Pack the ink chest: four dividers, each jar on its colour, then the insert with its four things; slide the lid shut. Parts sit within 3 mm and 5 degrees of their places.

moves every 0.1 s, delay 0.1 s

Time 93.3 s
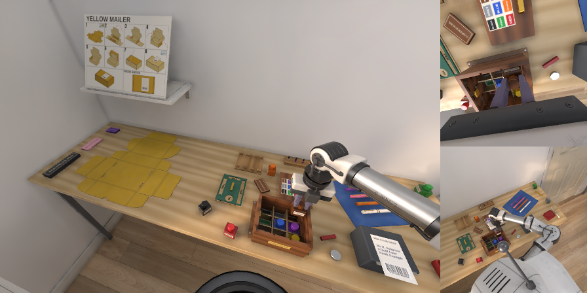C541 R568636325500600499596500471023e593563241

R500525500
R500522500e503515500
R500520500
R500518500
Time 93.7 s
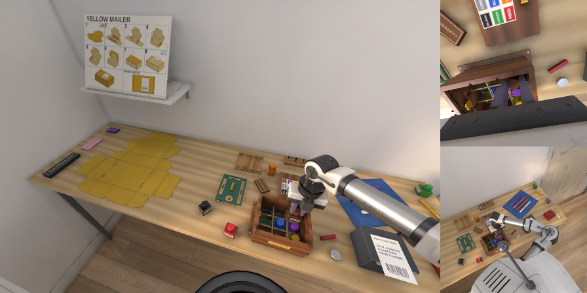C541 R568645325500600499596500471023e593567242

R500513500
R500509500
hold
hold
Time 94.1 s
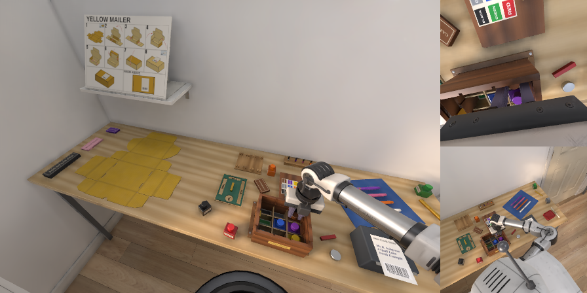C541 R568651325500600499596500471023e594571243

R500502500501500500510
R500502500501500500504
hold
hold
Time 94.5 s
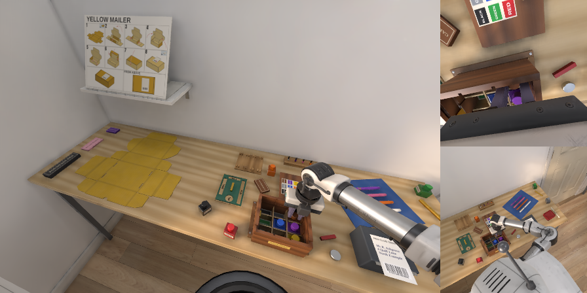C541 R568651325500600500596500471023e594571243

hold
hold
hold
hold
hold
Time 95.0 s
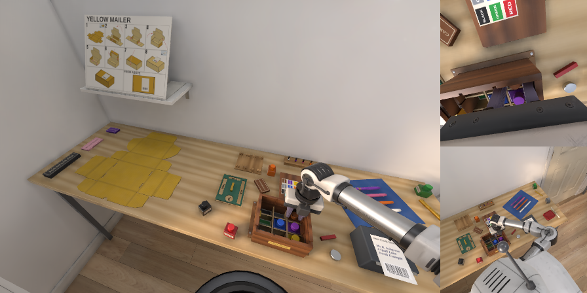C541 R568651325500600500596500471027e594571243

hold
hold
R500494500
R500486500
R500474500
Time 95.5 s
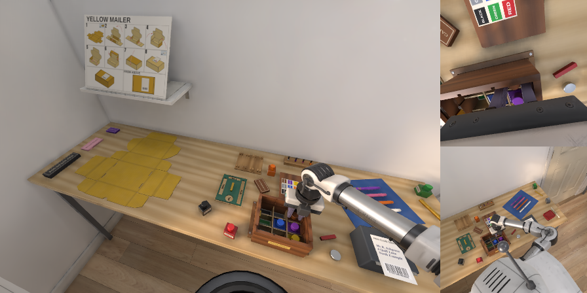C541 R568650325500600500596500471027e594570242

R499466500
R496465501500498500500
R488469502500496500515
R473477504500491500500
